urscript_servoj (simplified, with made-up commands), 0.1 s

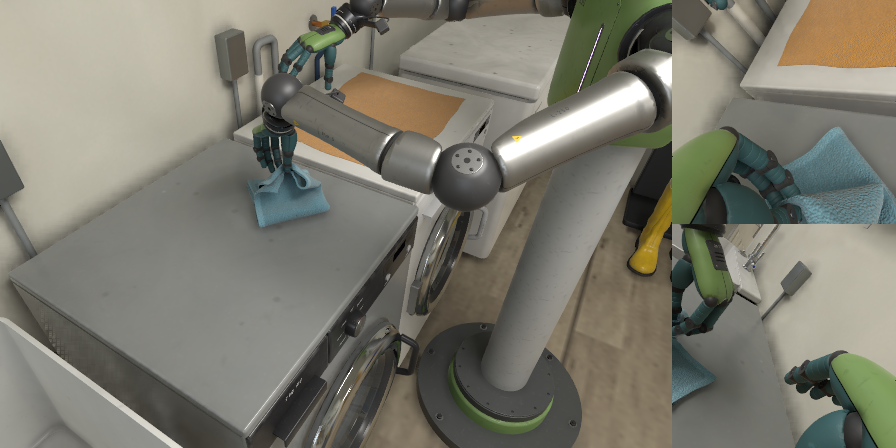R joints 64 45 -63 98 61 -45 12, 643 -124 187, 28 18 -94, 73 60 33, 96, tips 15 -12 123, 21 106 124, 4 106 125, -13 107 122, -28 102 103. L joints 67 25 -61 65 82 -68 -34, 662 98 97, -3 5 -100, -42 91 6, 0, tips 16 -43 124, 22 -59 126, 5 -57 125, -13 -51 122, -28 -53 109. Camera 486 904 634, 6 -76 -65, -100 -9 1
right: servoj([1.1195, 0.7862, -1.1004, 1.7162, 1.0686, -0.7872, 0.2055])
right: rq_move(0)
right: set_thumb([0.015, -0.012, 0.123])
right: set_index([0.021, 0.106, 0.124])
right: set_middle([0.004, 0.106, 0.125])
right: set_ring([-0.013, 0.107, 0.122])
right: set_little([-0.028, 0.102, 0.103])
left: servoj([1.1622, 0.4280, -1.0705, 1.1290, 1.4242, -1.1911, -0.6016])
left: rq_move(255)
left: set_thumb([0.016, -0.043, 0.124])
left: set_index([0.022, -0.059, 0.126])
left: set_middle([0.005, -0.057, 0.125])
left: set_ring([-0.013, -0.051, 0.122])
left: set_little([-0.028, -0.053, 0.109])

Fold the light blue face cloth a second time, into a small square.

right: set_ring([-0.012, 0.107, 0.121])
left: servoj([1.1800, 0.3329, -1.0918, 1.0107, 1.3966, -1.1820, -0.6189])
left: set_thumb([0.020, -0.079, 0.101])
left: set_index([0.020, -0.035, 0.115])
left: set_middle([0.005, -0.045, 0.120])
